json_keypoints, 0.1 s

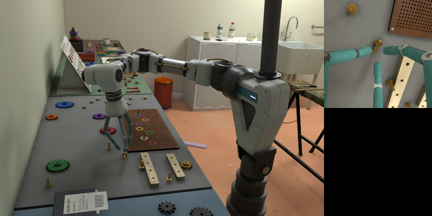R 490 -186 51, -17 3 -98, -88 45 17, 23, tips 0 -19 200, 15 8 200, -16 9 200. Base. Camera 741 794 625, -35 -86 -37, -93 36 6
{"arm": {"points": [510.3, -189.5, 169.0, 508.6, -195.9, 47.3, 470.7, -176.7, 54.4], "thumb": [0.0, -18.6, 199.9], "index": [15.1, 8.5, 199.8], "middle": [-15.6, 8.9, 199.6]}, "base": [0.0, 0.0, 0.000]}

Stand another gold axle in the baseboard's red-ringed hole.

{"arm": {"points": [518.3, -172.2, 165.8, 510.7, -194.8, 46.2, 470.9, -179.9, 53.7], "thumb": [0.0, -18.4, 199.8], "index": [15.1, 8.6, 199.7], "middle": [-15.9, 9.0, 199.6]}, "base": [0.0, 0.1, 0.000]}
